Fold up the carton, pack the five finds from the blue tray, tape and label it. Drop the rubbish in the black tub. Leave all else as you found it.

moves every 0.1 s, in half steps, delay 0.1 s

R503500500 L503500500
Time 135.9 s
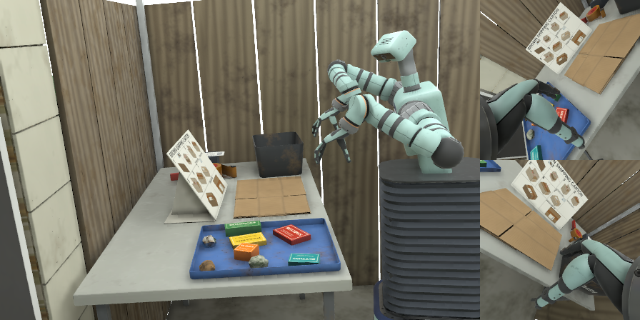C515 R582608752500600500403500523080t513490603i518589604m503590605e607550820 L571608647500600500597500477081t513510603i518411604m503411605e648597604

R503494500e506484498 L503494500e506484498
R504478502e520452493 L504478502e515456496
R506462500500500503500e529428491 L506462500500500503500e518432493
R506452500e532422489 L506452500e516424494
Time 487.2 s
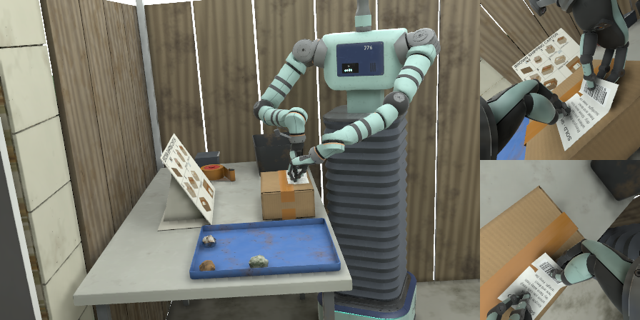C515 R544632705498574433502567574000t513533604i518544605m504544603e519583782 L542634687476594523596527489000t512462603i519464603m504460603e637573697

Rt500498500i500502500m500502500
Rt500498500i500502500m500503500 Li497506497
Rt500494500i500508500m500507500 Lt503489495i497503498m500503499
Rt500491500i500512500m500513501 Lt501497499i499498501m499500501
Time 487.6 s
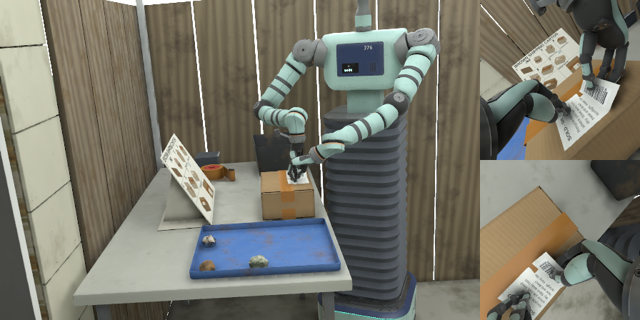C515 R544632704498574433502567574003t513531604i518547605m504547604e519583782 L542634687476594523596527489000t512462603i520463604m504460603e637573697

Ri500510500m500514501 Lt500501500i499496501m499499502
Rt500494500m500515502 Lm499499502
Rm500515502 Lm499499502
R501504504m500515503 Lt502493497i500503498m500501500
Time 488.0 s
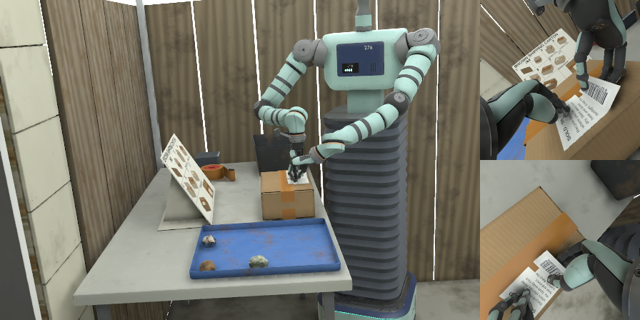C515 R545632704498574433502567574017t513523604i518555605m504551603e519583781 L542633687476594523596527489000t511463603i518461604m503459604e637573697

Ri499502501m499516503 Lt503486494i499508497m500504499
Rm499516503 Lt503484493i498508496
Rm499516503
R501506507m499517503 Lt503488494i497505497m501504499
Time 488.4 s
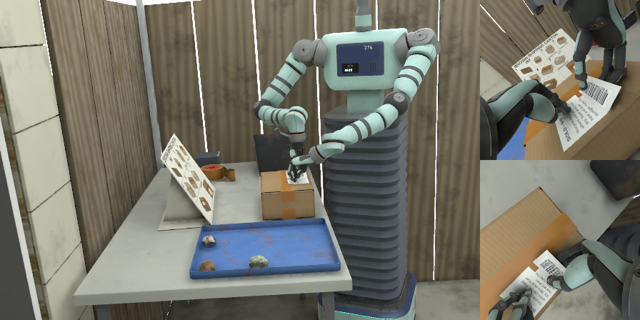C515 R545631704498574433502567574020t513522604i517557606m504554603e519583781 L542633687476594523596527489000t511459602i519464603m502460603e637573697

R500504516m499517504 Lt503488495i497506497m502505499
R501500533m499517504
R501498548i501499499
R502502556m500513502 Lt503492496i501506497m500504499
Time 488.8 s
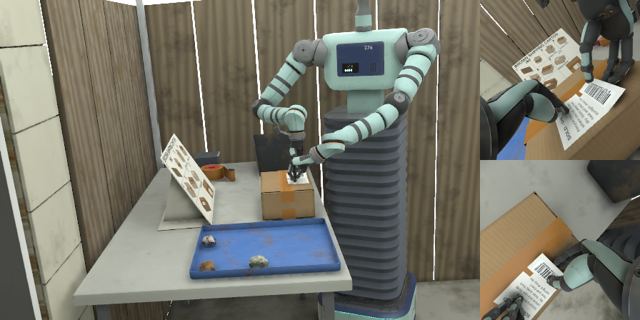C515 R545630709498574433502567574024t513522604i517557606m503560606e518582784 L542633687476594523596527489000t510459602i516462604m504459604e637573697

R502508553m500510501 L503510503t502500499i503500500m499501501
R500514537m500508501e502504537 L502510509t501504500i503497501m499499501e502498496
R501520520m500507501 L504510517t500504500m499498502e509502495
R501518510 L504510533i501497501m499498502e514510498
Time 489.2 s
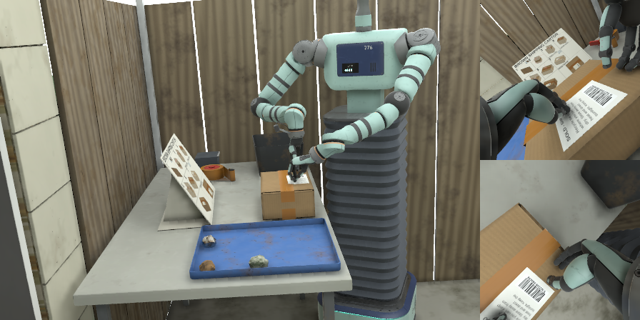C515 R545631718498575433502567574021t513522604i518556605m503555605e517582794 L542633688476594523596527490000t511460601i519462604m503459604e638573696

L503508544t499504500e518514500
L503508550i502497501e518514500
Rm500517504 L501508554e516512500
Ri500501501 L503508550t499504501i502496502
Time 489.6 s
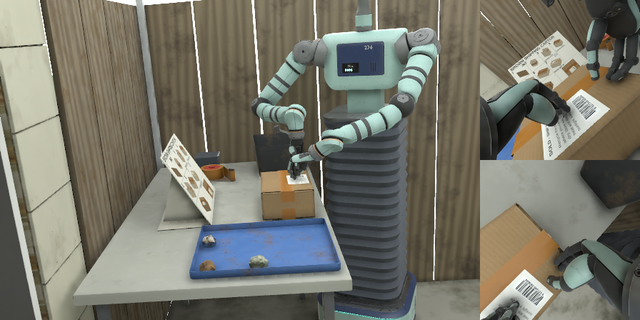C515 R545632719499575434502566575020t513522604i518556605m504553604e517582794 L543633698476595522596527490000t511461600i519461604m503460603e642575695

Rm500519504 L503508547m499497503
L502508537
R500508503m500520503 L503506526
R500494506i499501500m500520503 L502494514i500501500
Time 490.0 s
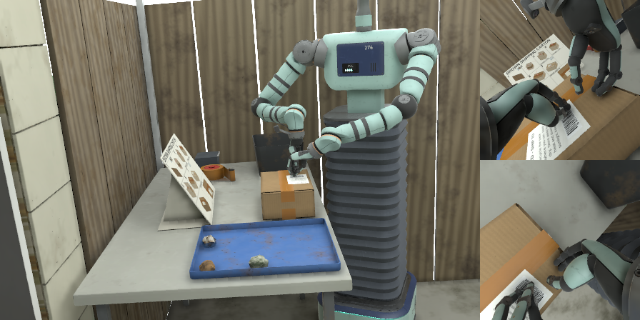C515 R545631718498575434502566575020t513522604i518556606m504554605e517582794 L543633705476594522596527490000t512463601i521457606m502460604e644576694

R500476513m500521503 L506476500t498502500i499502499
R501442526 L525442477
R501416533m500499500 L543422461t500494498i498505498m501502498
R504442520m500487498e477472504 L534446472t502487496i498509497m501505497
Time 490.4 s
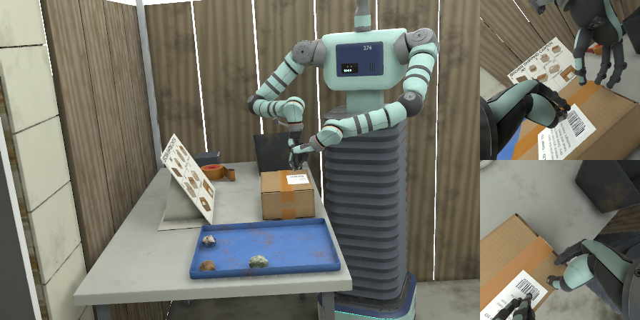C515 R545622723498574433502567574030t513522604i517557605m504574608e513578795 L546625702477595523596526490000t510464601i520459605m502457606e648574689

R504482507m500484498 Lt502485495i497510496m501506497
Ri501500500 L503498500t501494499i498503499m501503499
Rm500494499 Lt500504502i499496502m501500500
R498502501500502500500t500496501i500504500m500502499 L503500500t500506502
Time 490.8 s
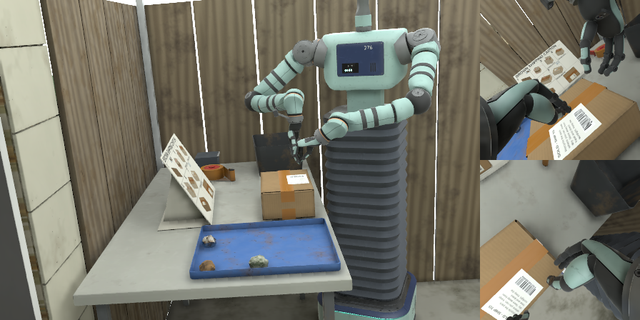C515 R545617724498574433502567574023t513522604i518557605m504558606e510575796 L549620699477594523596526490000t511459601i520463604m502458606e652570684

R488504502503514500500t500491500i500509500m500508499 L510498497501498502500t499513503i500490503m500493501
R477510504504530502500 L518494493501496502500t499529503i501474504m500476502
R467514504505542503500t500494500 L524492491501496502500t499539502i503462502m500467501
R461516506507550505500 L525492492501494504500t500532500i501468500m501472499
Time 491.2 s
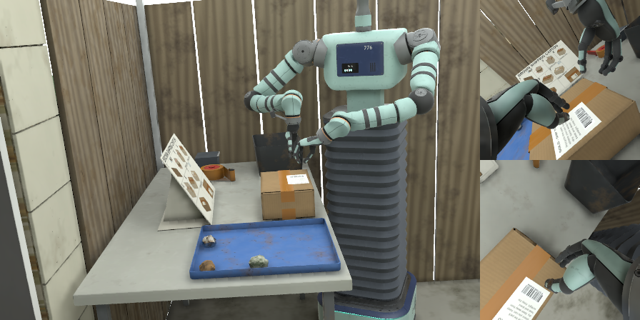C515 R539619725484576437517565574038t513514604i518565605m504565605e510574796 L552619698475594523596527492030t510483605i520443609m502439608e656571683

R461516509508554504500e499500496 L526492491501494504500t501519499i499479498m501483498
R462514514509556505500e498498494 L528492490501494504500t502507499i498486497m501492498
R462512514511558507500e495494488 L526494491501494504500
R463510512512558505500e493490485 L526492491501494504500t501500500
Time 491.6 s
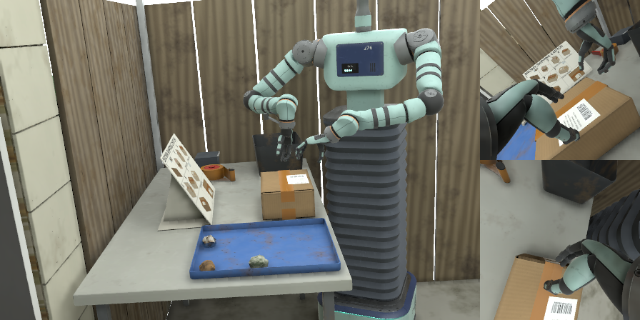C515 R531622728461579453542561567040t513513604i518566605m504566605e509573795 L557617695471593523595530497065t511501604i519424608m503422606e662571682

R465510514512558505500e493490485 L526492491501494502500i499495498
R466510515514556507500 L525494492501494502500i499496498
R466510518515556506500 L522494492501494504500t501500501i499497498m500501500
R464508517515558506500 L524494491501494504500i500497498
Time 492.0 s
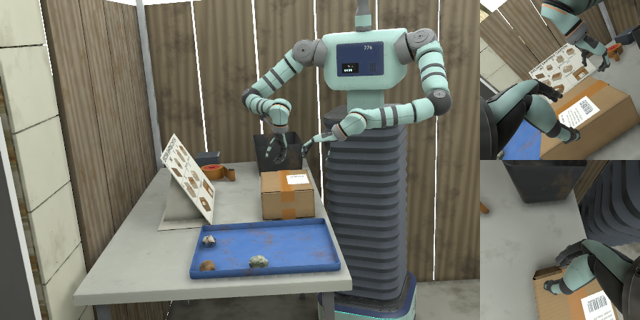C515 R522624732442580483565558549040t513513605i518566605m504566605e507571792 L562615693468592522595532501067t512500604i518422607m503421605e669572681

R467508517515556506500 L522492492501494504500i500497498
R467506517515556506500 L522492492500494503500i500496498
R466506518514556504500e492488491 L522494492501494502500i500496498
R467506520515556503500e495490494 L522494492503494503500i500496498
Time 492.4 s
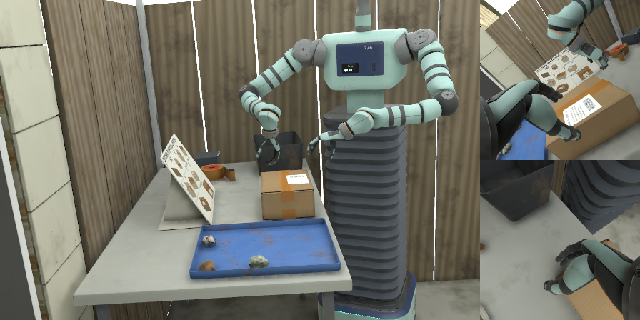C515 R514626736440577519579556523040t513513605i518566605m504566605e505567789 L567613691465591520594535506066t512501605i517422607m503422605e675574682

R467506520515556503500e494488492 L523494494501494504500i500496498
R464506520515556503500e492486494 L522494492500494503500i501496498
R465506521515556503500e492488496 L522494495501494502500i501496498
R465504521515556503500e493488498 L522494492500494503500i501497498
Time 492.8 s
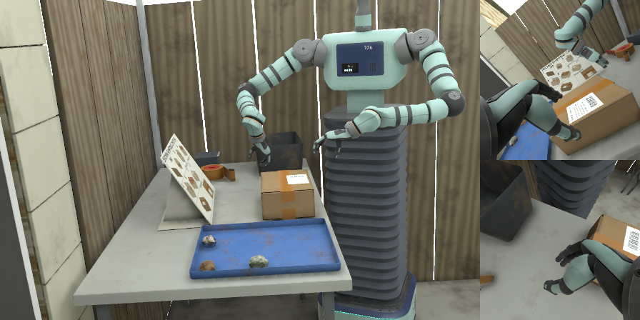C515 R506627742454572552582557494040t513513605i518566605m504566605e503564787 L571612689462590520592537511066t512500605i518422607m503422605e681575683

R464504522515556503500 L522494492501492504500i500497498
R465504524514556501500 L522492492501492504500i500497498
R464504525513556503500 L523494494500494503500i500496498
R464504525513556503500 L522494495501494502500i500496498
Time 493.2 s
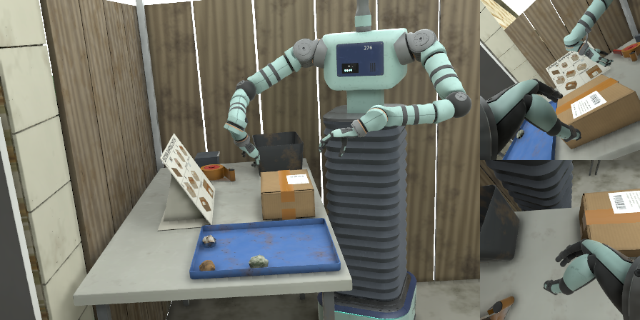C515 R499627748482564575573560466040t513513605i518566605m504566605e502562787 L576610687458589518591539516066t512500605i518422607m503422605e687576685

R465502527511556501500 L522494492501494502500i500496498
R465502527510558499500 L522494492501494504500i500496498
R463502528510558499500 L522494492501492504500i500497498
R463502528510556502500 L522492492500492503500i500497498
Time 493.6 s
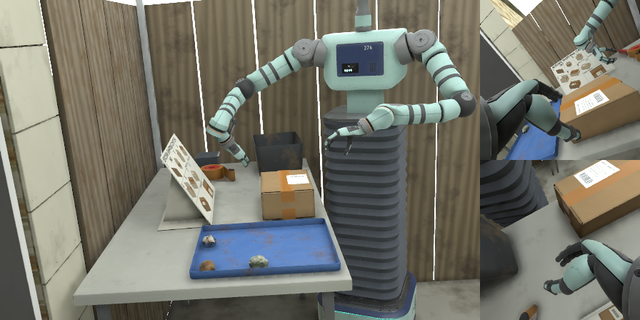C515 R492628753518557581552564444040t513513605i518566605m504566605e501559789 L580609685456588517589541521066t512500605i518422607m503422605e693577686

R463502528508556501500 L523494494500492503500i500497498
R463502528507558502500 L523494494500494503500i500496498
R465500530507558502500 L523494494501494502500i500496498
R463500531504558502500 L523492494503492503500i500496498
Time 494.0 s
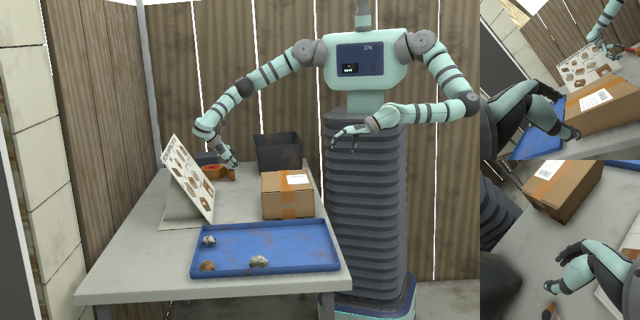C515 R485628759551552568523569431040t513513605i518566605m504566605e500558791 L585607683453587514587542526066t512500605i517422607m503422605e698578689

R463500531503558503500 L524494491501492504500i501496498
R463500531503558503500 L524494491500492503500i501496498
R465500530501558502500 L525494492500492503500i501497498
R465498530500558503500 L525492492500492503500i500497498
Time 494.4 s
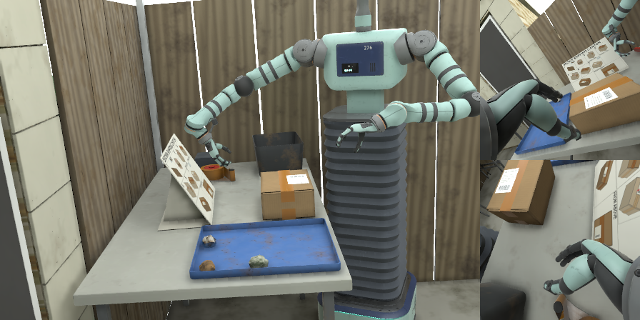C515 R476628765578551536486570430040t513513605i518566605m504566605e500557799 L591605680450586511584544532066t512500605i518422607m503422605e705578693

R465498530498558504500e507500549 L526492491500492503500i500497498
R463498528497558505500e510502552 L526492491500492503500i500496498
R462498526497558505500e514502554 L528492490500490503500i500496498
R464498525495558507500e513500559 L529492488501490504500i500496498
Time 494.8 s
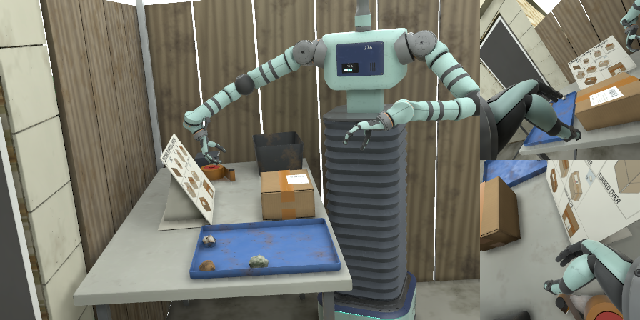C515 R469627770584554502458569441040t513513605i518566605m504566605e501557807 L596603678448585508581546537066t512500605i518422607m503422605e708578695

R463498521494558508500e516500560 L531492490500492503500i500496498
R460498518494558508500e519500554 L531490490500490503500i500496498
R458500515492558509500e518496550 L532490489500490503500i500497498
R455498509489558509500 L535490486500490503500i500497498
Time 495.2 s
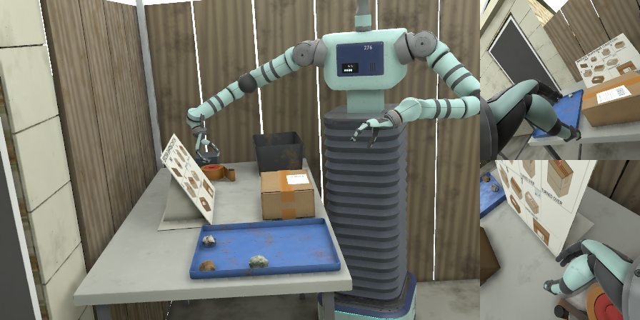C515 R459627773574557464432564463040t513513605i518566605m504566605e505557819 L602600676446584505577547543066t512500605i517422607m503422605e714578700

R450498500486556512500 L540488485500488503500i500497498
R443500491487554513500 L543488482501488504500i500496498
R440500478486548512500 L546486483500488503500i501496498
R442502468486538512500 L543486482500488503500i501496498
